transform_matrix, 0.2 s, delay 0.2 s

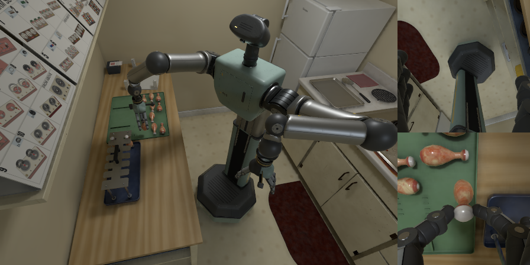R 438 -460 163, -1 1 -100, 46 89 0, 19, tips 0 -19 145, 23 88 140, 0 17 146, -23 81 144. L 354 342 331, 0 0 -100, 48 -88 0, 126, tips 0 76 145, 23 -74 147, 0 -74 147, -23 -74 147. Base. Camera 830 501 1106, -46 -50 -74, -74 67 1
right matrix: -0.886 0.464 -0.010 0.438 0.464 0.886 0.010 -0.460 0.013 0.004 -1.000 0.163; gripper: 0.019; thumb: 0.000 -0.019 0.145; index: 0.023 0.088 0.140; middle: 0.000 0.017 0.146; ring: -0.023 0.081 0.144
left matrix: 0.876 0.481 -0.003 0.354 0.481 -0.876 0.003 0.342 -0.001 -0.004 -1.000 0.331; gripper: 0.126; thumb: 0.000 0.076 0.145; index: 0.023 -0.074 0.147; middle: 0.000 -0.074 0.147; ring: -0.023 -0.074 0.147
base: 0.000 0.000 0.000

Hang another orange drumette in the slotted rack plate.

right matrix: -0.899 0.438 -0.009 0.432 0.438 0.899 0.017 -0.467 0.015 0.011 -1.000 0.168; gripper: 0.004; thumb: 0.000 -0.012 0.141; index: 0.023 0.080 0.144; middle: 0.000 0.006 0.142; ring: -0.023 0.078 0.145
left matrix: 0.876 0.482 -0.002 0.354 0.482 -0.876 0.005 0.341 0.001 -0.005 -1.000 0.331
